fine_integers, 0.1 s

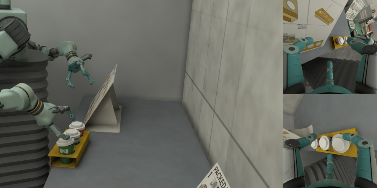R 203 -386 150, 71 21 -67, -64 -20 -74, 77, tips 0 -47 146, 40 23 147, -40 23 147. L 385 23 228, 13 -81 -57, -4 -58 81, 98, tips 0 57 147, 49 -28 147, -49 -28 147. Base. Camera -74 -1619 683, 42 86 -29, 91 -42 6
20330,-38638,15019,-19259,14304,-6356,7740,0,-4683,14647,4031,2335,14664,-4046,2332,14665,38526,2299,22841,21864,233,1644,9799,0,5737,14710,4948,-2847,14698,-4892,-2835,14699,0,0,0

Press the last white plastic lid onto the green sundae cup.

20046,-38692,15251,-19254,14300,-6348,7739,0,-4625,14646,4003,2297,14676,-4026,2320,14706,38530,2315,22843,21856,223,1663,9846,0,5710,14718,4974,-2873,14697,-4930,-2846,14697,16,10,2
